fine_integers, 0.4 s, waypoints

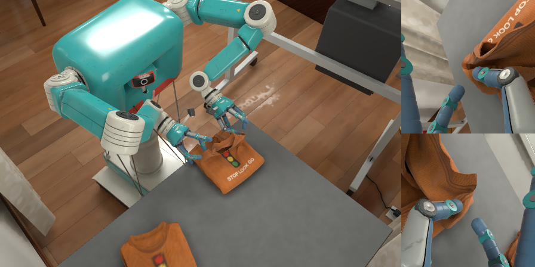R 443 -91 868, 93 10 -36, 15 -98 10, 20, tips 0 -18 123, 90 0 114, 0 15 122, -88 0 115. L 490 66 873, 90 -11 -42, -18 -97 -14, 18, tips 0 16 123, 90 0 114, 0 -15 122, -88 0 115. Base. Camera 836 -577 1841, -37 46 -81, 78 63 0
44291,-9072,86833,-25753,-2780,-17683,1955,0,-1809,12308,8988,0,11398,0,1486,12222,-8808,0,11536,48956,6584,87272,-26015,3570,-16840,1788,0,1618,12332,8988,0,11401,0,-1511,12212,-8782,0,11505,0,0,0

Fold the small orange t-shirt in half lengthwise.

44306,-9132,86805,-25767,-2792,-17653,4035,0,-2670,12311,9662,0,10797,0,2629,12297,-9984,0,10530,48952,6564,87262,-26016,3576,-16843,4087,0,2708,12346,9647,0,10806,0,-2643,12311,-9613,0,10826,-29,0,-1
